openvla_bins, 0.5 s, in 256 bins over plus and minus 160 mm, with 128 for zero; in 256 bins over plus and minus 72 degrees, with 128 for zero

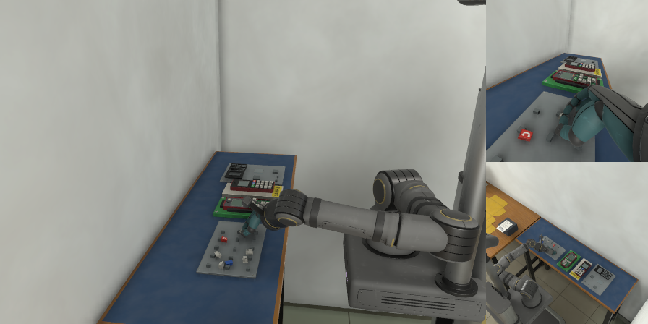R 0 175 1040, -62 67 41, 22 -36 91, 0, tips 15 30 91, 16 47 92, 5 36 57. Base. Camera 538, 0 -94 -35

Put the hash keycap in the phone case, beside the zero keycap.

126 99 149 102 88 104 1 128 128 128 128 128 128 128 128 128 128 128 128
